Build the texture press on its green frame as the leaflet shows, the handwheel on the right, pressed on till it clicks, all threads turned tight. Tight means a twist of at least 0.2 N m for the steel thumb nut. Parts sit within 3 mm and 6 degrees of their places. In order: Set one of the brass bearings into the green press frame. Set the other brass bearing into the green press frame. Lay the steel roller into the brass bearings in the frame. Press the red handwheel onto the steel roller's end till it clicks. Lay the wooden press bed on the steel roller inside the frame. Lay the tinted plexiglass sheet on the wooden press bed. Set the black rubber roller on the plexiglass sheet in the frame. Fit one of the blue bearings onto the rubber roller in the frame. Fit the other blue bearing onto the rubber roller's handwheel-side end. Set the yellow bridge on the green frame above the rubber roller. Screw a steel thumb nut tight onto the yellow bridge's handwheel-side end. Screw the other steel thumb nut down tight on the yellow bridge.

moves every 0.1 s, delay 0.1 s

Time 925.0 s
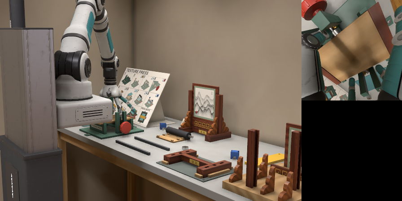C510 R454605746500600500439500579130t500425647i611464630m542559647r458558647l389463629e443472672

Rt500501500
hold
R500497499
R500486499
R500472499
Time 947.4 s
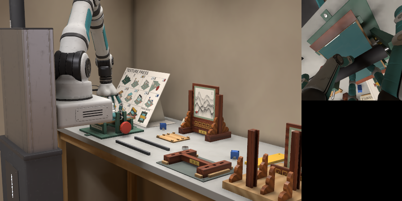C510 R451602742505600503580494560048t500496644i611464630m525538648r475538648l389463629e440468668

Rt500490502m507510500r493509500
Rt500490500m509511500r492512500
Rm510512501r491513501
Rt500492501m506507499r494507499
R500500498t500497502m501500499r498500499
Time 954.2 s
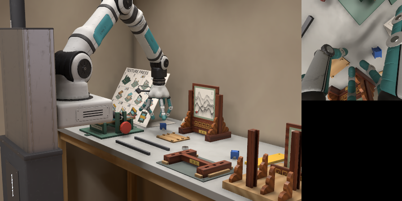C510 R510603731499600501590500543040t500472647i613464629m516522646r484523646l387463629e469476666

R477499444499538500500
R482499456499542500500
R489499475499545501500
R499500501499546501500
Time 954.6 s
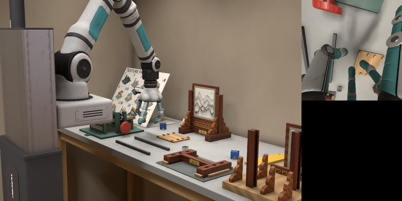C510 R501603710500600501599500485040t500472647i613464629m516522646r484523646l387463629e464465655

R509500526499546500500
R515499543499543500500
R519499552500538500500
R520499556500535500500
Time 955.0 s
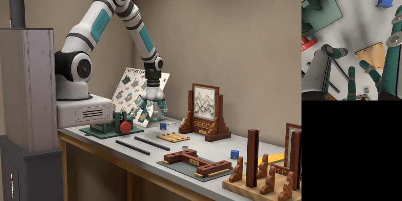C510 R507603726500600500564500424040t500472647i613464629m516522646r484523646l387463629e467472663

R520499558500534499500
R520502555501533499500
R518507550501531499500
R513515536501524499500
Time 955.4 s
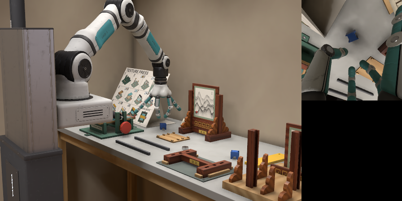C510 R515604747500600499526499403040t500472647i613464629m516522646r484523646l387463629e471484672

R506526516
R502527502
R500520498501500500500
R500511498
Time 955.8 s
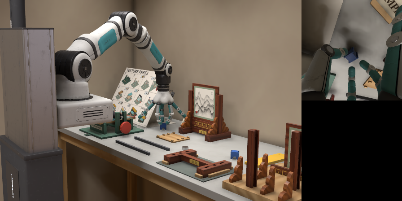C510 R518615755500600499511499401040t500472647i613464629m516522646r484523646l387463629e474497679

hold
hold
hold
hold
Rt500502499m499499500r500499500
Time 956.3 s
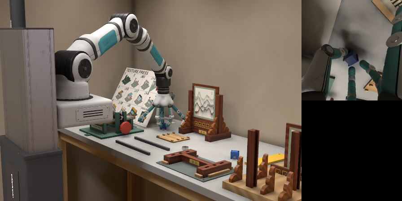C510 R518617754500600500511500401040t500472647i613464629m516522646r484523646l387463629e474499680

Rt500506499m497497500r502497500
Rt500505500
Rt500504500m497496500r503497500
Rt500504500m497496500r503497500
Rt500504500m497496500r502496500
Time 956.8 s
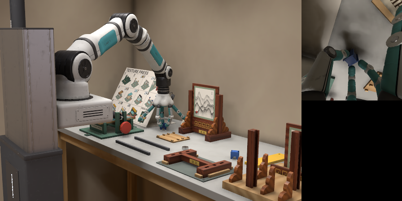C510 R518617754500600500511500401030t500478646i613464629m513519647r486520646l387463629e474499680

Rt500504500m497496500r502496500
Rt500499500m500499500r502496500
Rt500502499m499498499r501499499
Rt500508496i498500501m497494496r503496497l502501502
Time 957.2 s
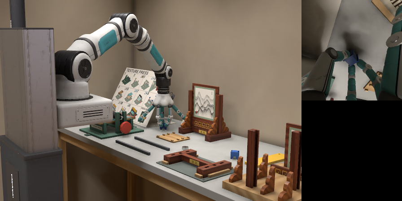C510 R518617754500600500511500401025t500479647i613464629m512517647r488516647l387463629e474499680

Rt500513494i495501504m494491495r505493496l505502505
Rt500513493i494502505m494490494r505491495l507502506
Ri494502505l507502506
Ri494502505l506502505
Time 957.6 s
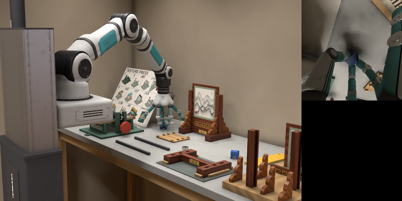C510 R518617754500600500511500401022t500482646i608465634m510516646r489516646l392465634e474499680

Ri494502505m495490495l506502505
Ri494502504
Ri494502504
R500498499i494502504m496490495l502501501
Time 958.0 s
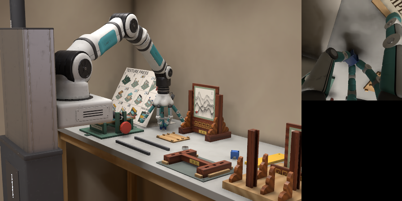C510 R518617754500600500511500401022t500482646i600467639m510516646r489516646l399467639e474499680

R500494499i494502504
R499487499
R499478499i498501501r503491496l504501502
R500473498l505502503
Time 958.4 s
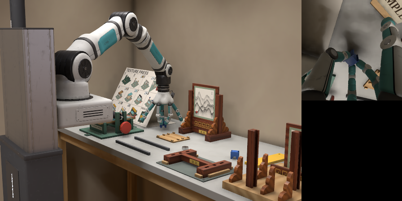C510 R517613755500600500511500401022t500482646i594469643m510516646r489516646l401468640e474497679

R505475493l506502503
R508482488i498500501l505502503
R506490491
R502496496t500512493m497489495l504501502
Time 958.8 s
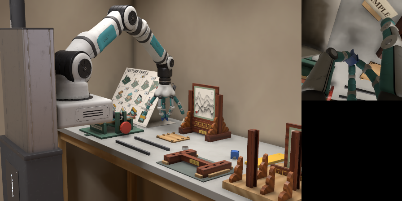C510 R520605752500600500511500401022t500482646i593470644m510516646r489516646l407470644e474491676

hold
hold
R492490491500498500500
R484480483499497500500
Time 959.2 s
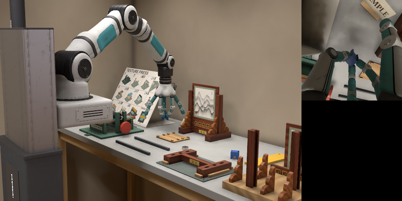C510 R520604751500600500511500401022t500481646i592470644m511515646r489516646l410471645e474491676

R475470475499495500500
R470465469498494500500
R468462466498493500500t500513493r502491495
R468461466497493500500
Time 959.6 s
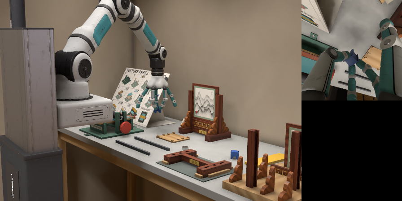C510 R509591740501600498519498402022t500481646i592470644m511515646r489516646l410471645e467476668

R467461466497493501500
R465462467497493501500
R461465469497493501500
R456468474497492501500
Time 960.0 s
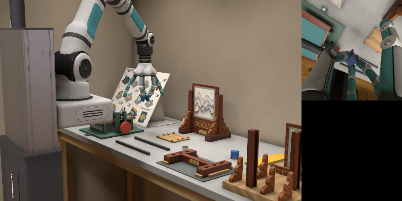C510 R494575727501600495529495404021t500481646i592470644m511515646r489515645l410471645e456461653

R451475482497492501500
R447484493497492501500m497489495r501491496
R447496510497493501500
R451507526497493501500
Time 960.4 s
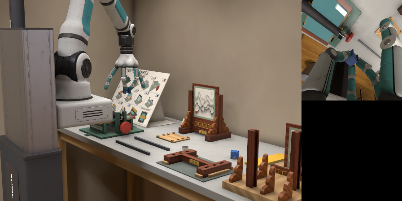C510 R470567723501600491541492409021t500481646i592470644m511515646r489515645l410471645e444454644

R457514537497493501500
R463516543498492502500
R468517545499493502500
R471518547499493501500
